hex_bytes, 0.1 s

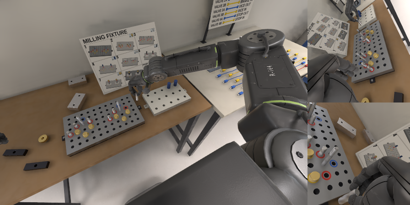R -82 475 421, -3 100 2, -90 -3 44, 3, tips 13 31 104, 20 48 105, 5 46 105, -9 35 47, -18 35 43. L -470 373 109, -1 100 0, -62 0 -78, 81, tips 13 10 103, 18 -89 104, 3 -90 105, -11 -90 102, -24 -88 86. Base. Camera 583, 0 79 61, 100 0 0

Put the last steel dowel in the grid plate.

87B860864800800800FFF8008008008008008008008008008008008008008008007FD804802800800800000800800800800800800800800800800800800800800800800800800
